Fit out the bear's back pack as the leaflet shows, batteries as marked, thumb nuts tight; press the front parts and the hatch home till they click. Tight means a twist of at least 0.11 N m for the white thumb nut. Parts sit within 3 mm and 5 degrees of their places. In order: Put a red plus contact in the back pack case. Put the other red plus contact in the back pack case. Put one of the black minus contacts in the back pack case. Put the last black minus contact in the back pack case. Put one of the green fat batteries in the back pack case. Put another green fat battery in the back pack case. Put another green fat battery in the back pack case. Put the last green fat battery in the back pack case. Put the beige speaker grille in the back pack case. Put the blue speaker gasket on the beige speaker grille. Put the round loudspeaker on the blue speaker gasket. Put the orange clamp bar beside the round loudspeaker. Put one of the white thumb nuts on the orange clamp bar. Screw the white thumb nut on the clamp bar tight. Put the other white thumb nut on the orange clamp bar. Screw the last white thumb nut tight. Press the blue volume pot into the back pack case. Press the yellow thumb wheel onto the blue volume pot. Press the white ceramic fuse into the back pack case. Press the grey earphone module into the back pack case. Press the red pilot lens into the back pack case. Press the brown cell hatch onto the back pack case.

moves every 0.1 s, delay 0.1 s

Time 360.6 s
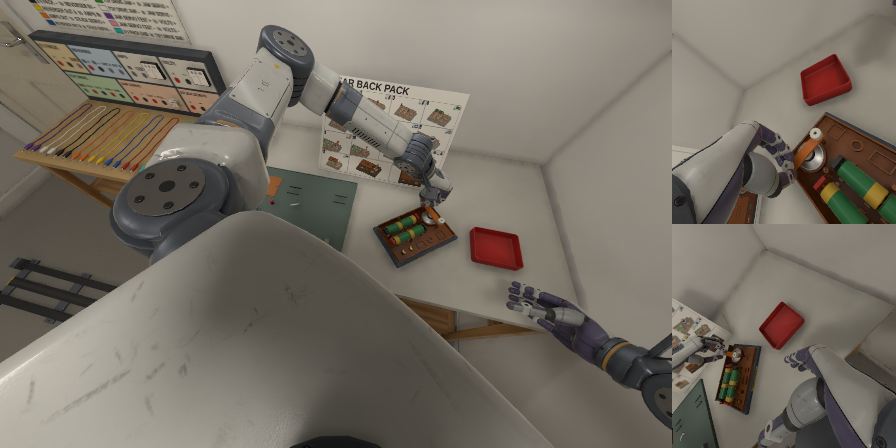C560 R595620278426541553566560546096t515488623i521606624m504606625r487607622l472604602e614569159 L570639352500600500401500488009t515466624i524443625m507442626r490459557l478459552e475551365 E547560

hold
hold
hold
L500498500500498500500t499494498i500502499m500504498
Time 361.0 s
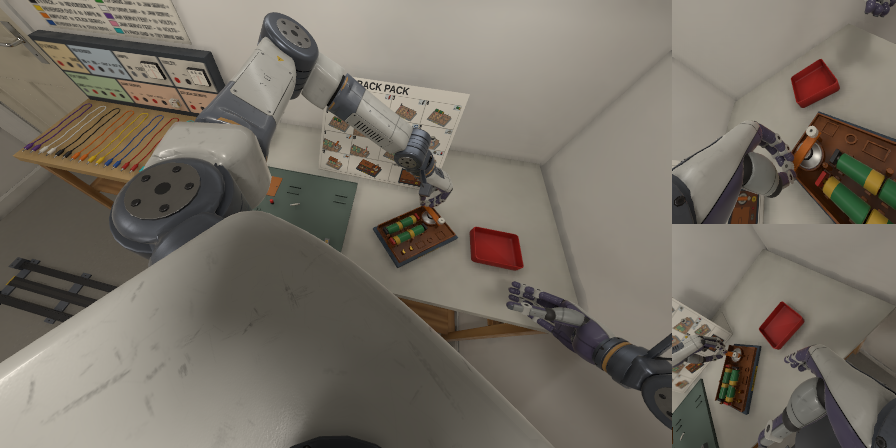C560 R595620278426541553566560546096t515488623i521606624m504606625r487607622l472604602e614569159 L571639352500600500400500498009t515467625i524443625m507442626r490458556l478459551e477548365 E547560

L500497500500496500500t499500500i500501500m500501500
L500498499500492500500t500502500i500498500m500498500
L500498499500489500500t500504500i500496500m500496500
L500499499500482500500t500506500i500492500m500492499r500501502l500501501
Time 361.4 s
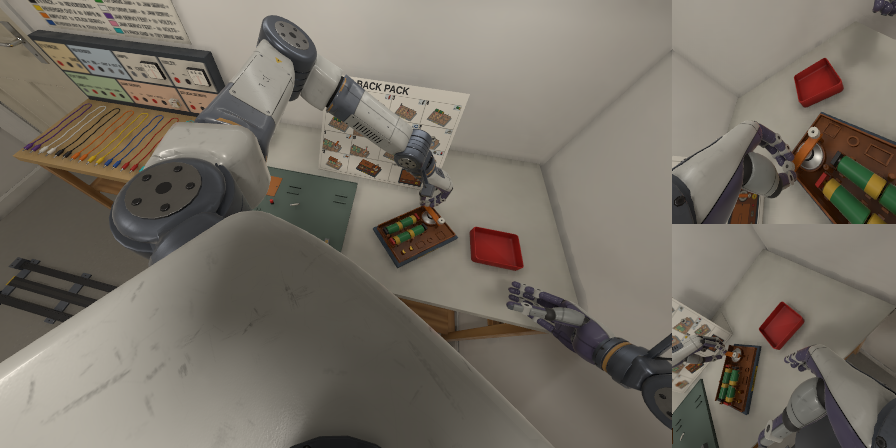C560 R595620278426541553566560546096t515488623i521606624m504606625r487607622l472604602e614569159 L570639352500600500400500492012t515468625i524442625m507441626r490458556l478459551e476550365 E547560

L500500500500474500500m500492499r500502506l501503503
L500500501500468500500t500502500m500496500r500500505l501502505e503517498
L501500501501464500500r500500503l500501503
L501500500501459500500m500501500r500500502l500500502
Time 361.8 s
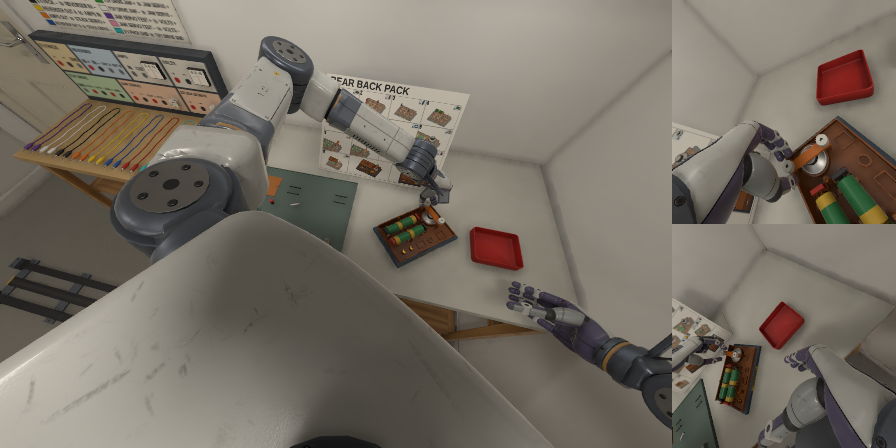C560 R595620278426541553566560546096t515488623i521606624m504606625r487607622l472604602e614569159 L570638352500600499409499459025t515474625i524434625m507432625r490459561l479461554e475556364 E547560

L501500499500455500500r500500502l500500502e527515493
L501500500500451500500t500499500r500500502
L501500500500449501500r500500502l501500502e539515487
L500501499500447501500r500500502
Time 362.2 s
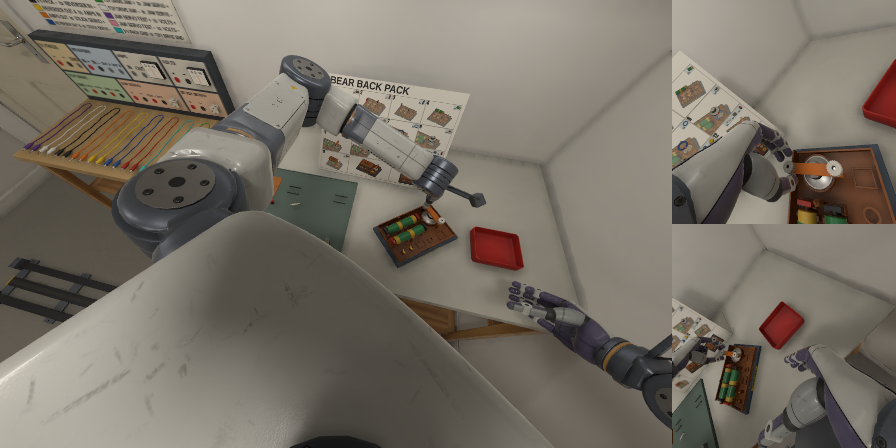C560 R595619278426541553566560546096t515488623i521606624m504606625r487607622l472604602e614569159 L571638352501600499450500414025t515473625i524434625m507433625r490459563l478461557e485563362 E547560

L500501500500447501500l500500502e541516481
L500501499500450501500r500501502
L500500499500456501500
L500501499500472502500
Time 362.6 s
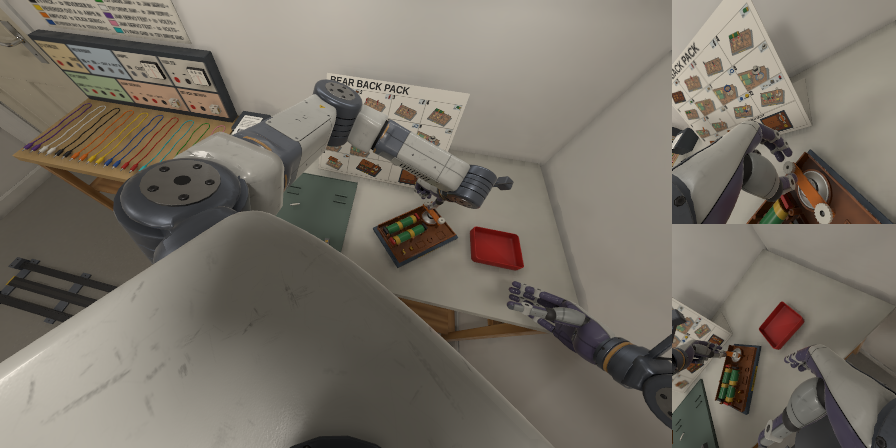C560 R595619278426541553566560546096t515488623i521606624m504606625r487607622l472604602e614569159 L571638352501600500521499402024t515472625i524434625m507433625r490460566l479461559e500569355 E547560

hold
hold
hold
L500501500t500494500i500505500m500505500
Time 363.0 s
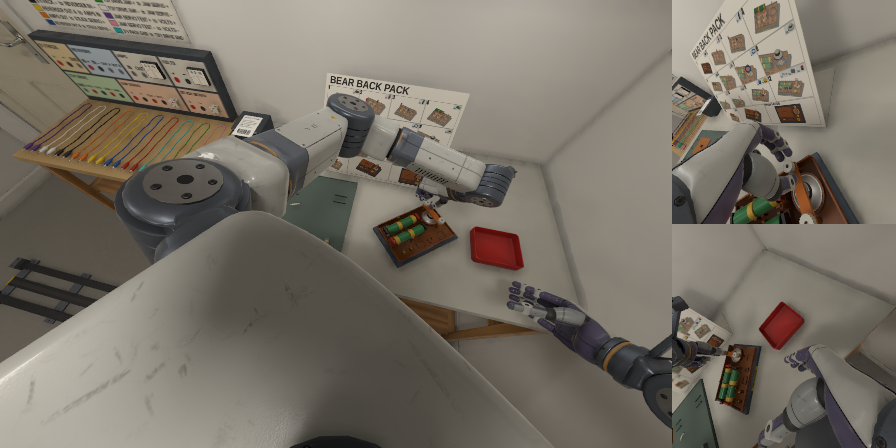C560 R595619278426541553566560546096t515488623i521606624m504606625r487607622l472604602e614569159 L571638352500600500544500410024t515472625i524434625m507433625r491460566l478461560e505572351 E547560

L500503500
L500503500500501500500t500494500i500505500m500505500
Lt500494500i500506500m500505500
L499500500500502500500t500500499i500505500m500505500
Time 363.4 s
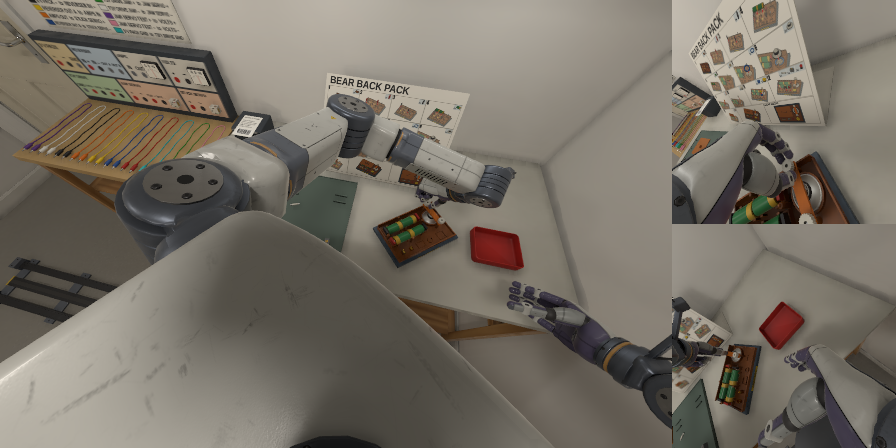C560 R595619278426541553566560546096t515488623i521606624m504606625r487607622l472604602e614569159 L571639352500600500544500410014t515467625i524439625m507438625r491460566l478461560e505572351 E547560

L499500500500503500500i500506500m499500500
L500500500500509500500t500493498i499502499m499503499r500499499
L500500500500517500500t501485497i499504498m499505498r500500498l500499498e490491508
L500500500500531499500m500505498r500500497l501500497
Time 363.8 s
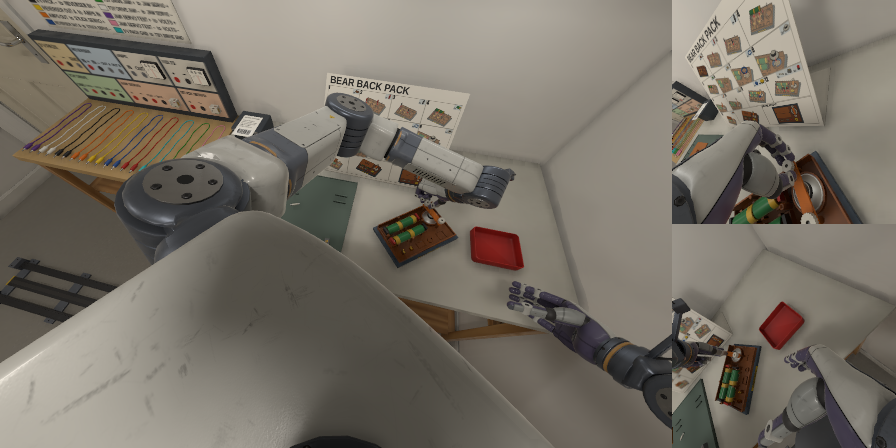C560 R595619278426541553566560546096t515488623i521606624m504606625r487607622l472604602e614569159 L571639352500600500538500407011t515467624i524443626m506440626r490460566l478461560e503572352 E547560

L500500500500543499500t500486496i499505498m500505497r500500497l501499497
L499500501500549500500t500485495i498506498m500506497r500500497l501499497e464483519
L500500501500551500500t500484494i498507497m500508496r500500497
L500500501500549500500t500482493i498508497r500500497l500500498e463482515
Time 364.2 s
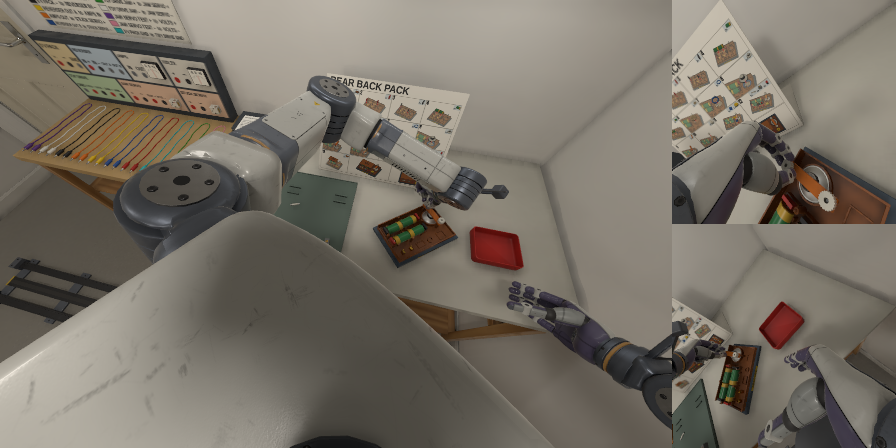C560 R595619278426541553566560546096t515488623i521606624m504606625r487607622l472604602e614569159 L571639352500600500484500401009t516465625i524442625m506440625r491460562l479460556e493567358 E547560

L500499501500547499500t500481493r499500497l500500498
L500499501500544499500m500508497r499500497l500500498
L500499501500541499500l500499498e475484507
L500499501500536499500
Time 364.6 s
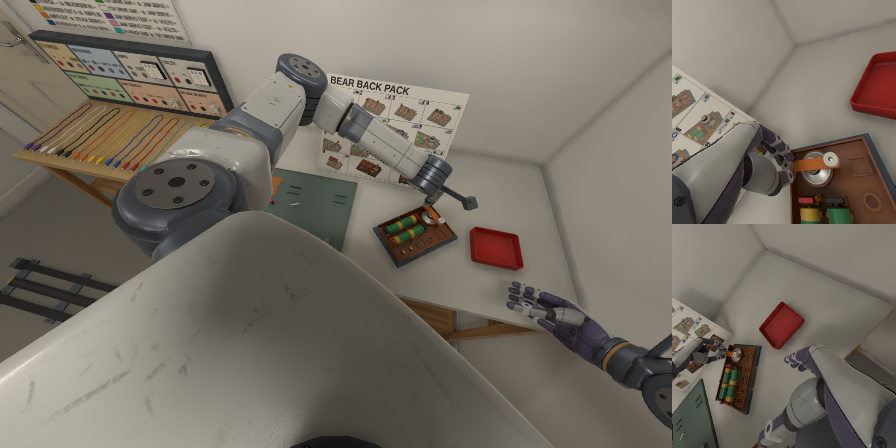C560 R595619278426541553566560546096t515488623i521606624m504606625r487607622l472604602e614569159 L571639351500600500427500432008t515465625i524443625m506441625r490460559l479460553e480561363 E547560

L501499501500532499500r500499499l500499499
L501499501500528500500
L501499500499525500500
L501500500499521500500m499509496r500499499l500500499e505480501
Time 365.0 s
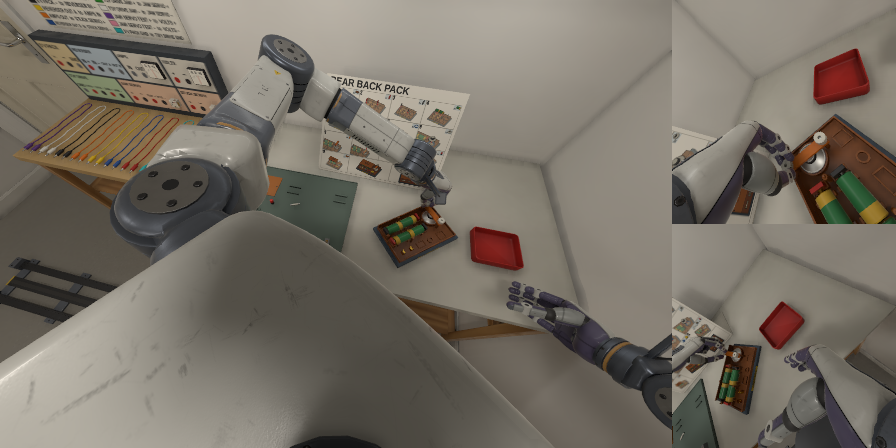C560 R595619278426541553566560546096t515488623i521606624m504606625r487607622l472604602e614569159 L570639351500600500404500472008t515465624i524443625m506440625r490459557l478459552e475554365 E547560

L501499500500518499500
L501499501500511499500
Lr500498499
hold
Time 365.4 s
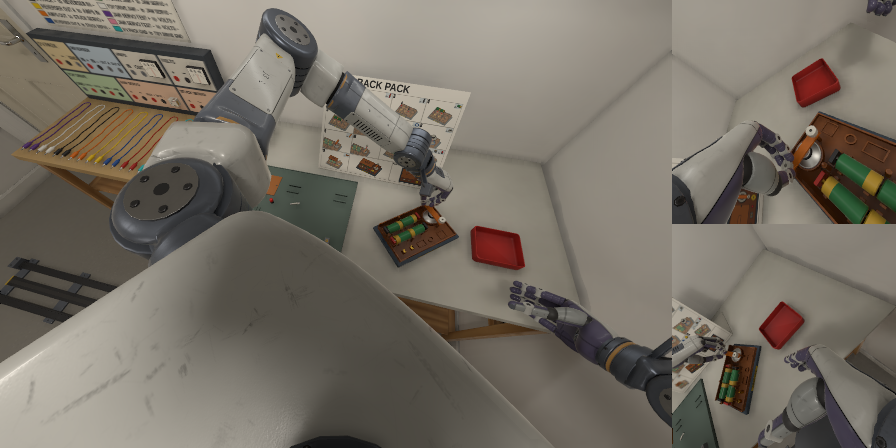C560 R595618278426541553566560546096t515488623i521606624m504606625r487607622l472604602e614569159 L570638351500600500400500497008t515465624i524443625m506441625r490459556l478459551e477547365 E547560

hold
L502498500500498500500t500491497i499504499m500504498
L502497500500496500500t499500500i500501500m500501500r500501500
L501497500500492500500t500502500i500498500m500498500
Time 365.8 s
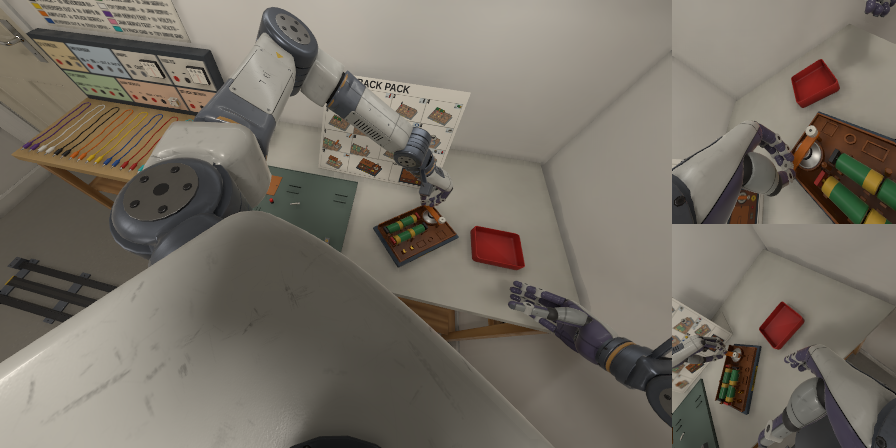C560 R595618278426541553566560546096t515488623i521606624m504606625r487607622l472604602e614569159 L570638351500600500400500496009t515466625i524443625m506440625r490457556l478459551e477547365 E547560

L501498500500488500500t500503500i500496500m500496500
L500499500500481500500t501506500i500491500m500492500r500501502l500501501
L500500500500474501500t501506499i500493500m500495500r500501504l501502505
L500500500500468500500t500503499l501502505e504518498
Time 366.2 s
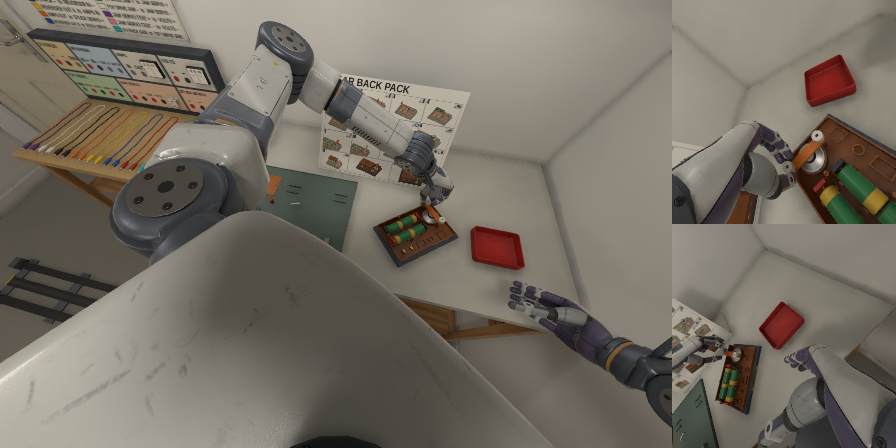C560 R595618278426541553566560546096t515488623i521606624m504606625r487607622l472604602e614569159 L571637351500600499403500476021t515471625i524436625m506434625r490459557l478459551e475551365 E547560

L501500500500464500500m501500500r500501506l501502504
L501500500500460500500l500500504
L500501500500456500500r500501504e527515493
L500501500501452501500l500500502
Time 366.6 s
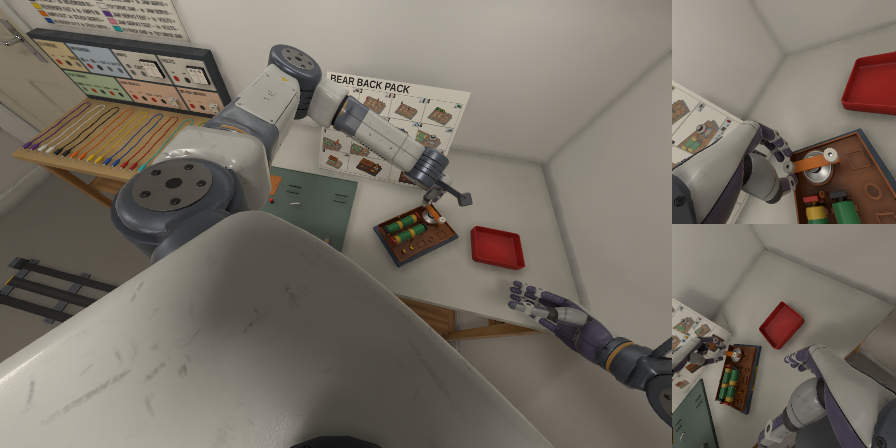C560 R595618278426541553566560546096t515488623i521606624m504606625r487607622l472604602e614569159 L571637352500600499429500430024t515473624i524434625m506434625r490460564l478461558e478558364 E547560

L501500500501449501500r500500502e541513487
L501501499500447501500
L500501500500447501500
L499501499500450501500e537517480
